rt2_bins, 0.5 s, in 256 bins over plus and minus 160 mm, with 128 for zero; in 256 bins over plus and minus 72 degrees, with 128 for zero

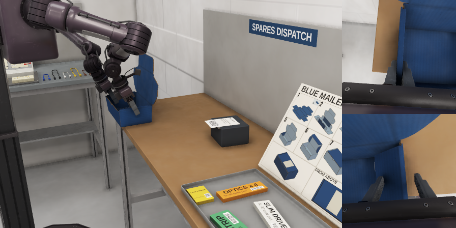R 419 -107 918, 39 -4 -92, -19 -98 -4, 63. L 431 125 896, 43 -8 -90, -19 -98 0, 9. Base. Camera -239 -1513 1447, 48 81 -34, 85 -52 -3

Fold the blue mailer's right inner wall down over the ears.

0 128 128 128 128 128 128 116 128 128 128 128 128 128 246 128 128 128
